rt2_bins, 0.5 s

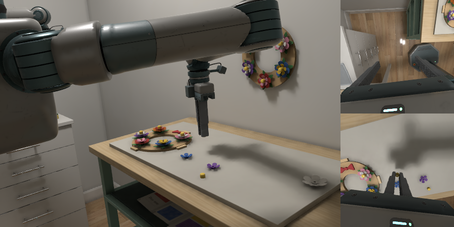R 559 -194 88, 0 -1 -100, -46 -89 1, 13. L 353 474 274, 0 0 -100, 0 -100 0, 128. Base. Camera -174 -881 401, 64 73 -23, 74 -67 -9

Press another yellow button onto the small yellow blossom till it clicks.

0 97 209 125 128 128 128 255 128 128 128 128 128 128 0 128 128 128
